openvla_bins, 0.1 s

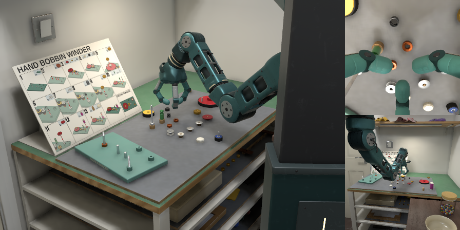R 4 -32 1536, 2 91 40, 92 14 -36, 27, tips 0 -22 136, 19 11 136, -19 11 136. Base. Camera 664, -2 -91 -40

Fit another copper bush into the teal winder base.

130 138 133 127 128 129 47 128 128 128 128 128 128 128 128 128 128 128 128
